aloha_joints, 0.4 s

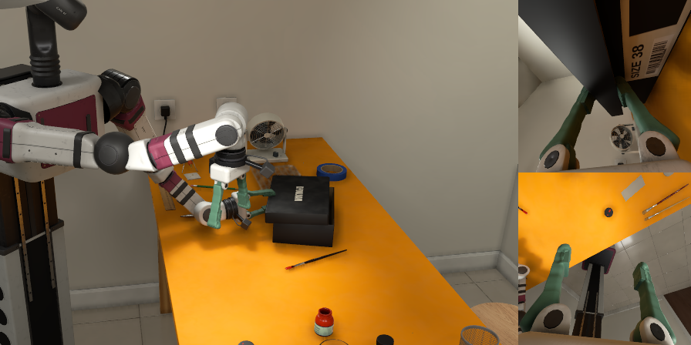R joints 87 -4 32 -164 112 -152, 535 50 1102, 0 0 -100, 0 -100 0, 100. L joints -11 31 44 -108 -53 76, 309 607 845, 57 82 6, 5 4 -100, 31. Torso joints 810. Camera 1253 -1008 1761, -48 78 -40, 85 53 3
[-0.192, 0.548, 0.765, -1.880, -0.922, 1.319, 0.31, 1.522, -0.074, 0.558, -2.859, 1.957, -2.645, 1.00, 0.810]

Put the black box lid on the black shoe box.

[-0.195, 0.548, 0.772, -1.874, -0.914, 1.313, 0.52, 1.522, -0.074, 0.559, -2.859, 1.958, -2.645, 1.00, 0.810]
